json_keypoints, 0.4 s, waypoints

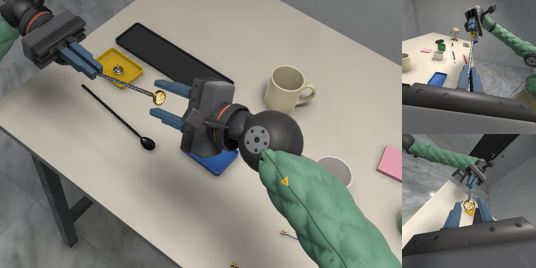R 727 -372 306, 55 76 -34, 61 -9 79, 37. L 820 -243 256, -58 -80 -12, -81 58 0, 6. Camera 238 -400 922, 57 -5 -82, 4 -100 9
{"right": {"points": [660.6, -463.1, 346.6, 709.7, -369.1, 283.5, 744.4, -374.5, 328.1]}, "left": {"points": [889.7, -146.6, 270.5, 809.7, -235.7, 255.6, 830.4, -250.7, 255.5]}}

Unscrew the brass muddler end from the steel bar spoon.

{"right": {"points": [660.5, -462.5, 346.7, 703.9, -355.6, 303.1, 750.5, -387.5, 308.2]}, "left": {"points": [889.7, -146.8, 270.5, 811.9, -237.5, 255.8, 828.3, -249.3, 255.7]}}
